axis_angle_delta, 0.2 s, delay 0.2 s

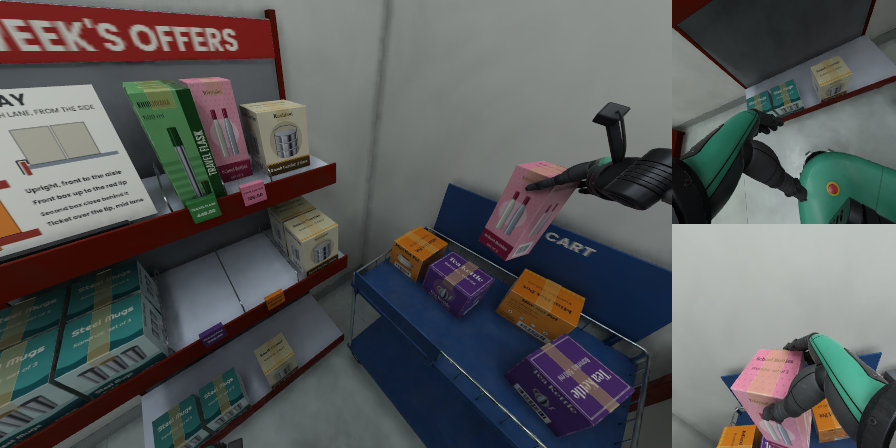R 561 -488 1197, 77 11 -63, 28 -94 17, 88, tips 15 -7 123, 21 100 126, 3 92 126, -13 91 122, -28 94 107. L 165 256 626, -4 -31 -95, -65 -71 25, 96, tips 15 12 123, 21 -106 124, 4 -106 125, -12 -107 122, -28 -104 102. Base. Head 0 36. Camera 102 -2 1427, 79 0 -61, 0 -100 0

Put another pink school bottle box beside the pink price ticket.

right position: -0.1 0.1 0.2; rotation: -0.46 -0.77 -0.45 0.1; gripper: 7.3; thumb: 0.1 2.4 0.2; index: -0.2 -1.9 0.3; middle: 0.2 -1.4 -0.1; ring: 0.1 -0.2 0.0; little: 0.0 0.0 0.0
left position: 0.0 0.1 0.0; rotation: -0.96 -0.28 -0.07 0.1
base: 3.0 4.7 12.4
